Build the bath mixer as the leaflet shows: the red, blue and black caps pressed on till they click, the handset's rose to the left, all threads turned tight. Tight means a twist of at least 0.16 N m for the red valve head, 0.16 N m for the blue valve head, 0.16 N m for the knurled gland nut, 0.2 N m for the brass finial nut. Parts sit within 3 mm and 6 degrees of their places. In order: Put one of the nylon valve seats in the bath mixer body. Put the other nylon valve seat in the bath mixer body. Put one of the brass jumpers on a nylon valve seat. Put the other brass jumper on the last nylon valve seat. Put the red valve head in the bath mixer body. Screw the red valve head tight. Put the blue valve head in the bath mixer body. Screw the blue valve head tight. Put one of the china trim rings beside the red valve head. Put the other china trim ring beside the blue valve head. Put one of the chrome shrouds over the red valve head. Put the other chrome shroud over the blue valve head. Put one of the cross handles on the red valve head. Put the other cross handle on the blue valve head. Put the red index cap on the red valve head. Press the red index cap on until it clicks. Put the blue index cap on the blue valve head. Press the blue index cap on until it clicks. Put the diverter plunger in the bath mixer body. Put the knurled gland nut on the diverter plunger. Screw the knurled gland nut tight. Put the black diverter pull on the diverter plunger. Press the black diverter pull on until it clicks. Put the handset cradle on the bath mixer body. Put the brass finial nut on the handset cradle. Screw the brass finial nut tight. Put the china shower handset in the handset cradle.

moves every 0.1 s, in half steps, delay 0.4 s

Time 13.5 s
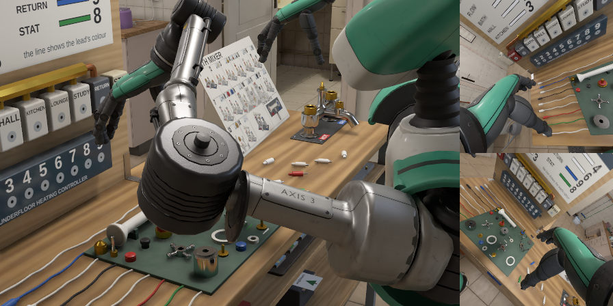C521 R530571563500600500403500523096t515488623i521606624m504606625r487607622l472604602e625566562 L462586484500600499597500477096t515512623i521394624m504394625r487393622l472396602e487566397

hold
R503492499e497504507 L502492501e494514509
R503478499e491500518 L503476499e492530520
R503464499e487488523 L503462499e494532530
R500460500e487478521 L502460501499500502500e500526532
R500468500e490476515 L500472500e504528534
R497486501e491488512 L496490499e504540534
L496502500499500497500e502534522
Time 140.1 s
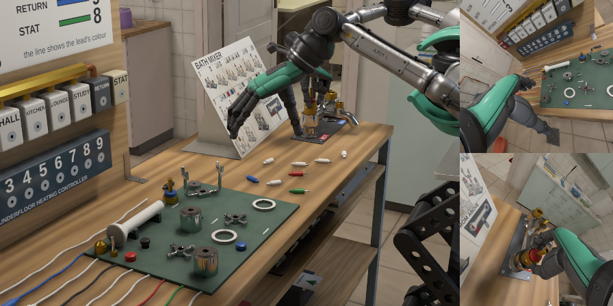C521 R559635697501600500564499577031t506524623i526567625m506573625r490541558l478541553e620565700 L514596519500600500600500498096t515512623i521394624m504394625r487393622l472396602e603578472

R500498500500498500500t504500500m500498500r500500502l500500502
R500498500500488500500i499500501r500500502l500500502
R500496500500478500500r500500502
R502494501500474500500
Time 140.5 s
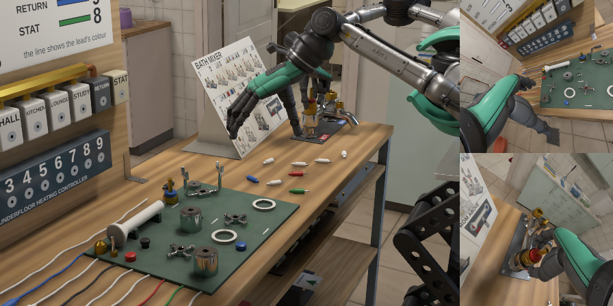C521 R559635697501600500565499576047t512516624i525577625m506579625r491539562l479539557e619565700 L514596519500600500600500498096t515512623i521394624m504394625r487393622l472396602e603578472

R502492501500472500500r500500502l500500501
R500492500498470499500
R500494500498470499500r499501501
R500494500500470500500r499501501
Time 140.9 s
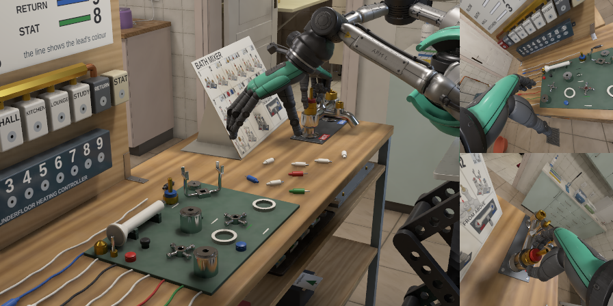C521 R559634698501600501551499586046t515517624i524578626m506577625r491539564l479539559e621564701 L514596519500600500600500498096t515512623i521394624m504394625r487393622l472396602e603578472

R500492500500470500500
R500492500500468500500
R500492500500466500500
R500490500499464502500
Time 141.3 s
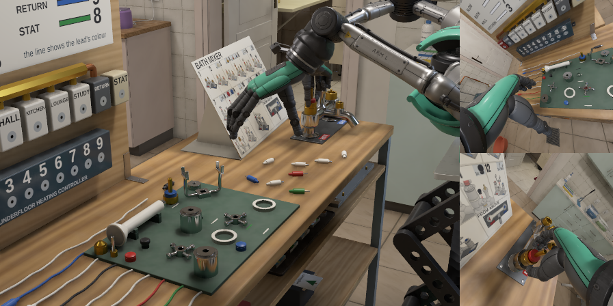C521 R559633698501600500533500594046t515517624i524577626m506577625r490540566l478539560e626562703 L514596519500600500600500498096t515512623i521394624m504394625r487393622l472396602e603578472

R500486500500462500500e530486510
R502482501500460500500e535482510
R502472501500464500500e537486510
R500448500500478500500
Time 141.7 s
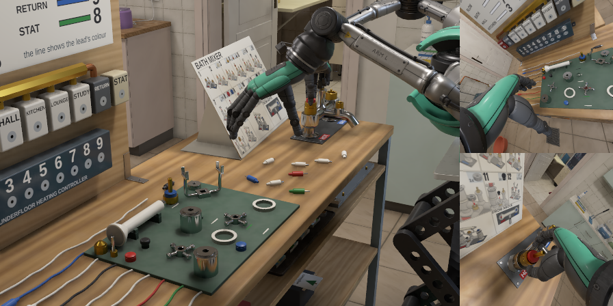C521 R559631698500600500508500600046t515517624i524577626m506577625r490540566l478539560e631561705 L514596519500600500600500498096t515512623i521394624m504394625r487393622l472396602e603578472

R500432500500490500500
R500436500
R500456500
R500478500
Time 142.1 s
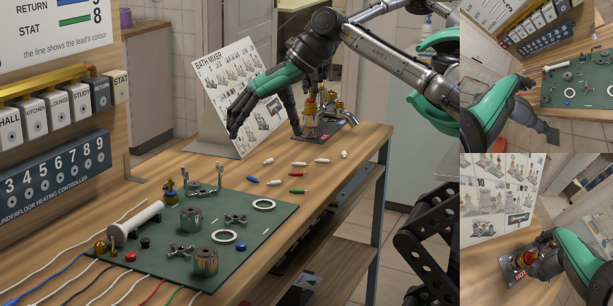C521 R559623698500600500483500599046t515517624i524577626m506577625r490540566l478539560e638557707 L514596519500600500600500498096t515512623i521394624m504394625r487393622l472396602e603579472

hold
hold
hold
B500505500
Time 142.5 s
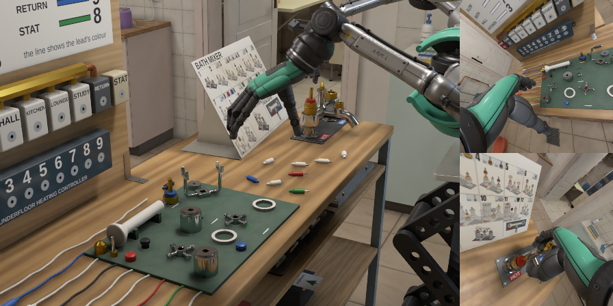C521 R559615697500600500482500598046t515517624i524577626m506577625r490540566l478539560e640554707 L514596519500600500600500498096t515512623i521394624m504394625r487393622l472396602e603579472

B500514500
B500524500
B500533500
B500540500
B500546499
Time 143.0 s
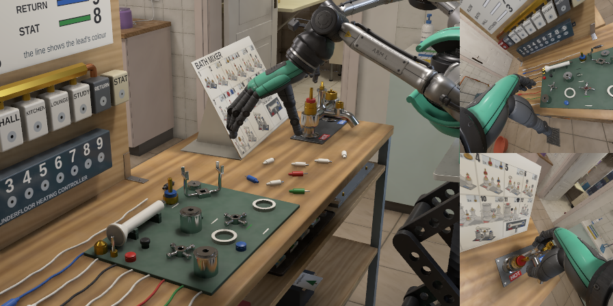C521 R558615695500600500482500598046t515517624i524577626m506577625r490540566l478539560e639554705 L513595517499600499600501498096t515512623i521394624m504394625r487393622l472396602e602579469

B501550499
B501553500
B500553500
B500552500
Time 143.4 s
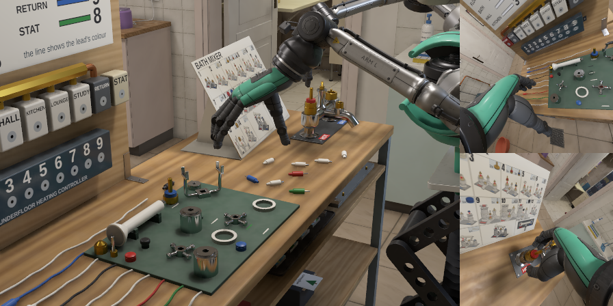C521 R549615681500600500482500598046t515517624i524577626m506577625r490540566l478539560e631554690 L505596502500600500600500498096t515512623i521394624m504394625r487393622l472396602e594579455

B500549500
B500545500
B500538499
B501530499
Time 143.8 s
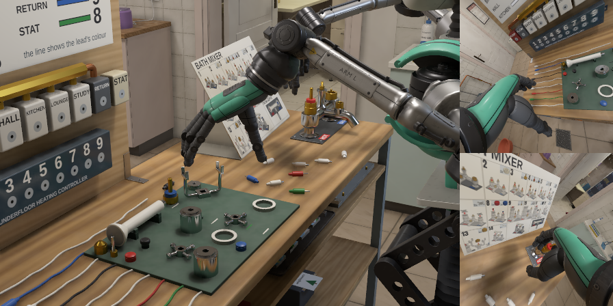C521 R538615661500600500483500598046t515517624i524577626m506577625r490540566l478539560e620554671 L493596483500600500600500498096t515512623i521394624m504394625r487393622l472396602e582579435

B500521500
B500512500
hold
hold
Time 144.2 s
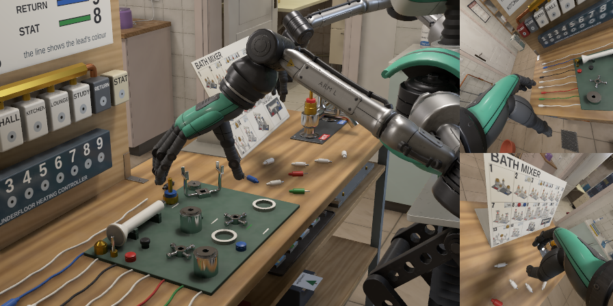C521 R530615646500600501483499598046t515517624i524577626m506577625r490540566l478539560e611554656 L485596468500600500600500498096t515512623i521394624m504394625r487393622l472396602e574579421

hold
hold
hold
R487498484500494500500
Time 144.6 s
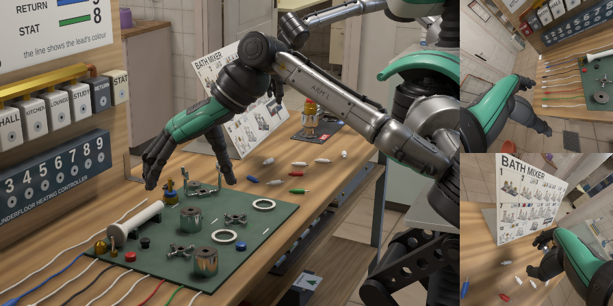C521 R529615644500600500483500598046t515517624i524577626m506577625r490540566l478539560e610554653 L484596466500600500600500498096t515512623i521394624m504394625r487393622l472396602e572579418

R473500472500486500500
R453500455500476500500
R438500441500468500500
R429500429500464500500e445494471
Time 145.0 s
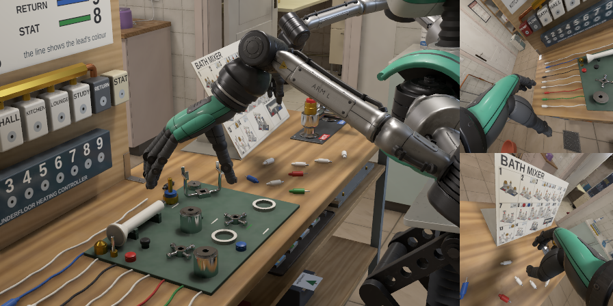C521 R528615643500600500481500598046t515517624i524577626m506577625r490540566l478539560e609554653 L483596466500600500600500498096t515512623i521394624m504394625r487393622l472396602e572579418

R428500426500464500500e444492467
R426498425499464502500e445496465
R426498425499462502500e448500464
R426500425499462502500
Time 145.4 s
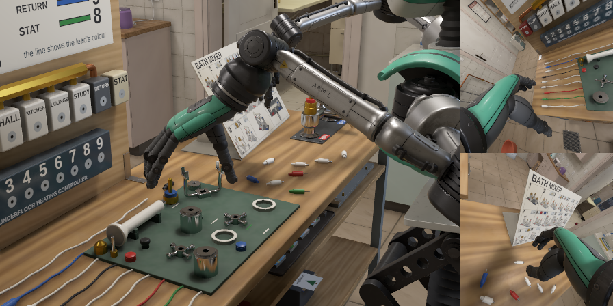C521 R515615631501600501460500592046t515517624i524577626m506577625r490540566l478539560e599554649 L483596466500600500600500498096t515512623i521394624m504394625r487393622l472396602e572579418

R426500427499462502500
R426498427499462502500
R426500425500462500500e452508453
R426500425499462502500
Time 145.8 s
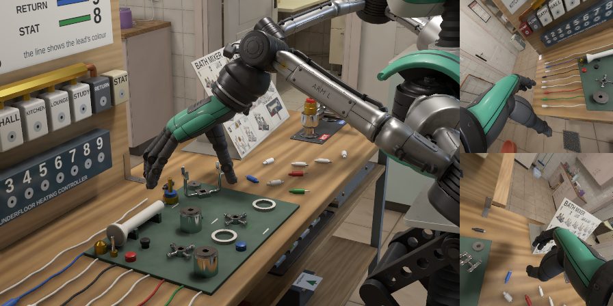C521 R497615613501600501434500575046t515517624i524577626m506577625r490540566l478539560e587554640 L484596466500600500600500498096t515512623i521394624m504394625r487393622l472396602e572579418

R428500428499462502500
R429508429499464502500
R431516431499464502500
R438534439499468502500e461536446
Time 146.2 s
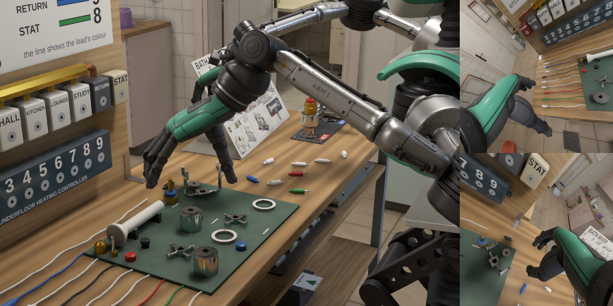C521 R481615597501600501416500554046t515517624i524577626m506577625r490540566l478539560e576556630 L483596466500600500600500498096t515512623i521394624m504394625r487393622l472396602e572579418

R449550450499474502500e467546452
R465564464499482502500e476564469
R478570480499488502500e485570483
R490562492e492558493
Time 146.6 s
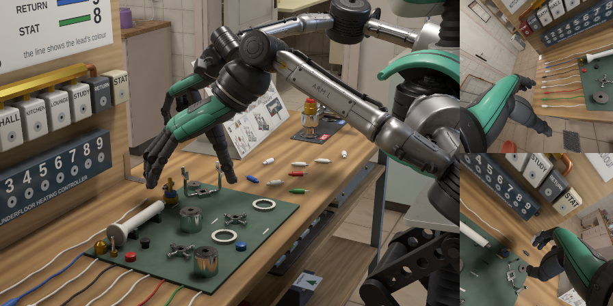C521 R468619585501600501406501533046t515517624i524577626m506577625r490540566l478539560e566564618 L483596466500600500600500498096t515512623i521394624m504394625r487393622l472396602e572579418

R497546497e498546499
R498522499
R500508500
hold
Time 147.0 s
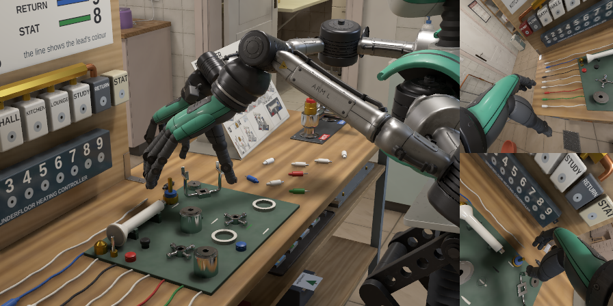C521 R463633579501600500403501524046t515517624i524577626m506577625r490540566l478539560e562577613 L483596466500600500600500498096t515512623i521394624m504394625r487393622l472396602e572579418

R502500501
hold
hold
hold
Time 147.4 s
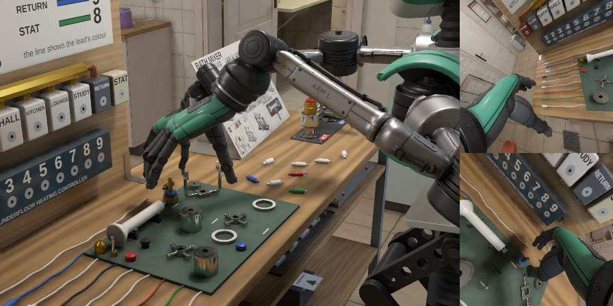C521 R463636579500600500403500524046t515517624i524577626m506577625r490540566l478539560e562580613 L483596466500600500600500498096t515512623i521394624m504394625r487393622l472396602e572579418

R499516502e502518501
R499536504e504536500
R500552504
R499556502
R500560500e502542490
R500558500e504544491
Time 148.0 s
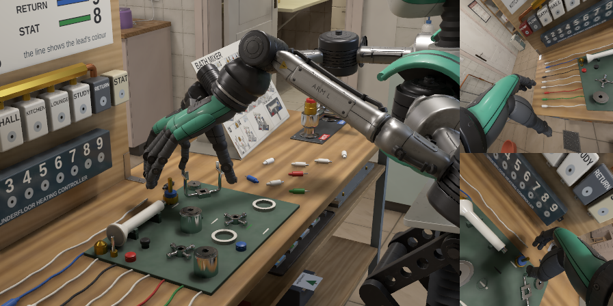C521 R463639580500600500403500524046t515517624i524577626m506577625r490540566l478539560e562584613 L484596466500600500600500498096t515512623i521394624m504394625r487393622l472396602e572579418

R502548501e503530493
R500532500499500502500
R500516500
hold
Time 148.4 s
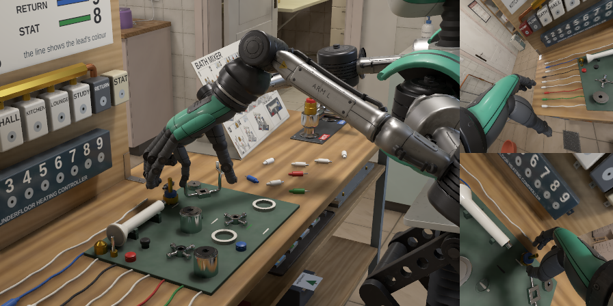C521 R463651580501600500403500524046t515517624i524577626m506577625r490540566l478539560e563592611 L483596466500600500600500498096t515512623i521394624m504394625r487393622l472396602e572579418

hold
hold
Rt500505501i500494500m500494500
Rt500511501i500488500m500489500
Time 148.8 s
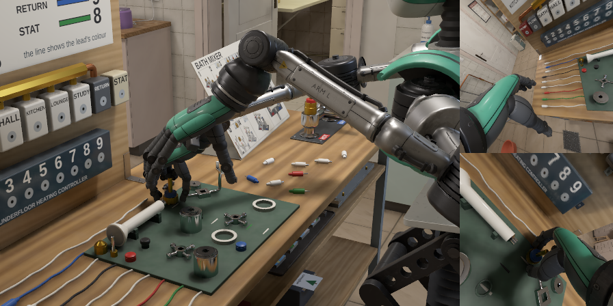C521 R463657580500600500403500524046t515517624i524577626m506577625r490540566l478539560e563595610 L483596466500600500600500498096t515512623i521394624m504394625r487393622l472396602e572579418

Rt500512500i500488500m500489500
Rt501505499i500497499m500498499
Rt501509497i499497498m500498498r500501498l501500498
Rt501515495i499494497m500495497r500500497
R500492500t501515496i499492498m500493498l501500497
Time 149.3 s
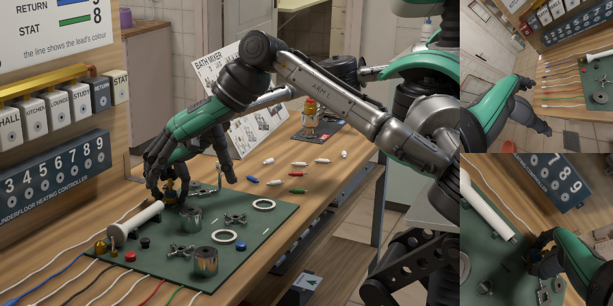C521 R463657580500600500403500524030t515524625i524568626m506569626r490540566l478539560e563595610 L483596466500600500600500498096t515512623i521394624m504394625r487393622l472396602e572579418

R500480500t501515496i499491498m500491497r500500497
R500460500r500500497l501500497
R502442501r500500497
R502426501r500500497l500500498
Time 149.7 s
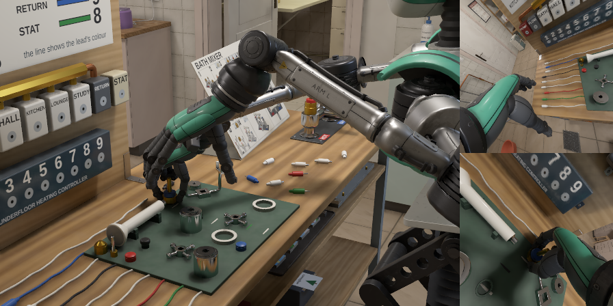C521 R462656580500600500403500524028t515526624i524568625m506569625r490540564l479539558e563594610 L483596466500600500600500498096t515512623i521394624m504394625r487393622l472396602e572579418

R499416502r500501497l500500498
R501412498e498456506
R503410497r500501498l500501498e498454506
R507412499e500456506
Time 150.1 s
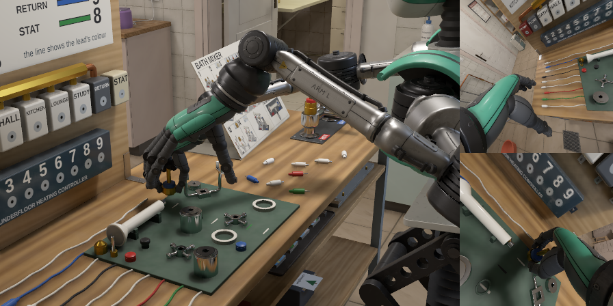C521 R463645580500600500403500524027t515526624i524568625m507569625r490540560l479539554e563590613 L483596466500600500600500498096t515512623i521394624m504394625r487393622l472396602e572579418

R510416497
R508426497r500501499l500501499
R508448497
R505468498e500476500
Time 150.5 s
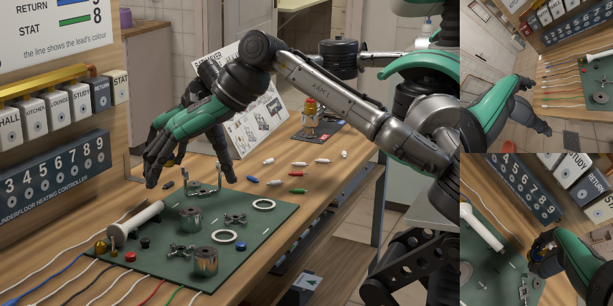C521 R463626580500600500403500524027t515526624i524568625m507569625r490541557l478540552e563581614 L483596466500600500600500498096t515512623i521394624m504394625r487393622l472396602e572579418

Rr499501499e500482500
hold
hold
hold
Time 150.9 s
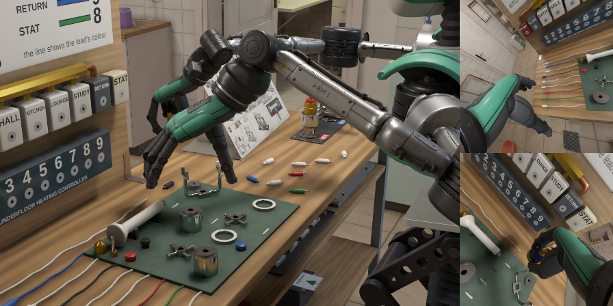C521 R465614579500600500403500524027t515526624i524568625m507569625r490542556l478541551e563575615 L483596466500600500600500498096t515512623i521394624m504394625r487393622l472396602e572579418

hold
R501498498 B500498500
B500492500
B500483500
B500474500
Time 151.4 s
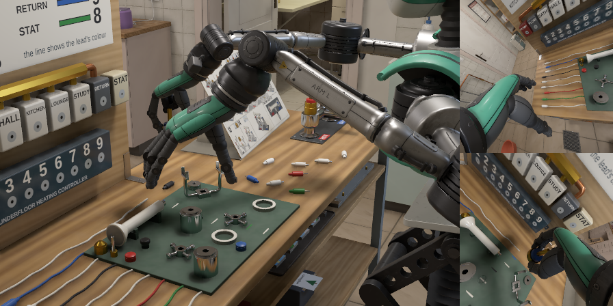C521 R465614579500600500403500524027t515526624i524568625m507569625r489542556l478541551e563574615 L483596466500600500600500498096t515512623i521394624m504394625r487393622l472396602e572579418

B500465500
B501458500
B501451500
B500445500
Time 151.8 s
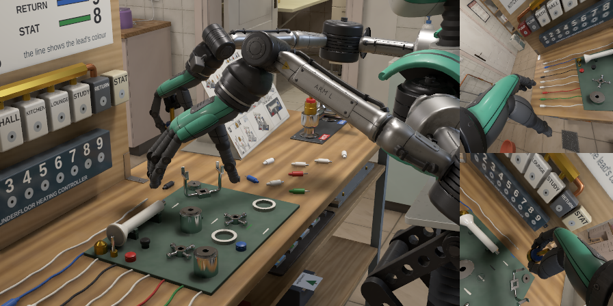C521 R467614584500600500403500524027t515526624i524568625m507569625r489542556l478541551e566574620 L486596471500600500600500498096t515512623i521394624m504394625r487393622l472396602e576579424

B500440501
B501437501
B501434500
B501432500
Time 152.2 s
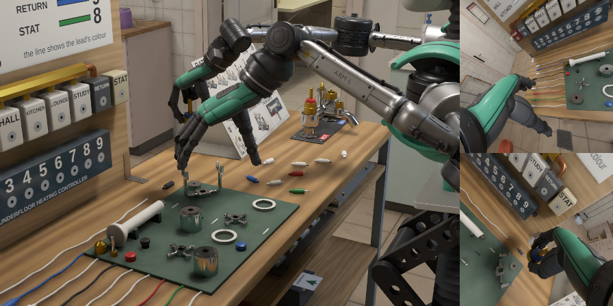C521 R478614602500600500403500524027t515526624i524568625m507569625r489542556l478541551e576574639 L496596490500600500600500498096t515512623i521394624m504394625r487393622l472396602e586579442

B501432500
B500434500
B500437500
B501441500
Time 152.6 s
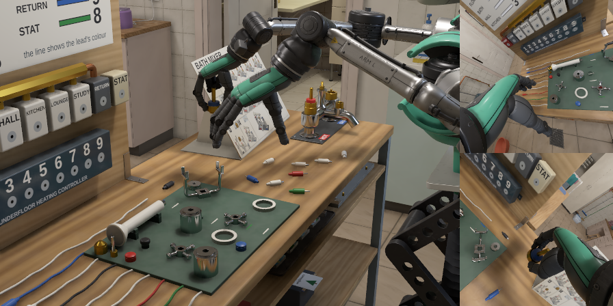C521 R492614627500600500403500524027t515526624i524568625m507569625r489542556l478541551e590574663 L510596515500600500600500498096t515512623i521394624m504394625r487393622l472396602e599579467

B501446500
B500453500
B500460500
B500467500
